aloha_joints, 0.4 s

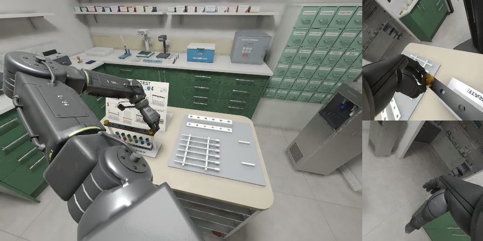R joints 5 123 5 134 83 -64 82, 417 -340 1177, 0 0 -100, 88 -48 0, 81, tips 13 -10 103, 18 89 104, 3 90 105, -11 90 102, -24 88 86. L joints 39 116 -72 99 -31 67 68, 257 508 1017, 0 0 -100, -29 96 0, 7, tips 5 -32 102, 19 -55 105, 5 -47 102, -9 -35 47, -18 -35 42. Torso joints 784. Base. Head 54 41. Camera 105 68 1463, 45 61 -66, 80 -59 0
[0.681, 2.033, -1.259, 1.732, -0.535, 1.164, 1.191, 0.09, 0.005, -0.032, 0.102, 0.019, -0.055, 0.105, 0.005, -0.047, 0.102, -0.009, -0.035, 0.047, -0.018, -0.035, 0.042, 0.082, 2.153, 0.086, 2.331, 1.448, -1.124, 1.431, 1.00, 0.013, -0.010, 0.103, 0.018, 0.089, 0.104, 0.003, 0.090, 0.105, -0.011, 0.090, 0.102, -0.024, 0.088, 0.086, 0.784, 0.000, 0.000, 0.000, 0.934, 0.713]

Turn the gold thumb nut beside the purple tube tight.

[0.684, 2.071, -1.231, 1.748, -0.530, 1.196, 1.208, 0.00, 0.015, -0.048, 0.097, 0.017, -0.036, 0.099, 0.005, -0.043, 0.101, -0.009, -0.035, 0.047, -0.018, -0.035, 0.042, 0.091, 2.151, 0.081, 2.335, 1.448, -1.127, 1.430, 1.00, 0.013, -0.010, 0.103, 0.018, 0.089, 0.104, 0.003, 0.090, 0.105, -0.011, 0.090, 0.102, -0.024, 0.088, 0.086, 0.784, 0.000, 0.000, 0.000, 0.934, 0.713]
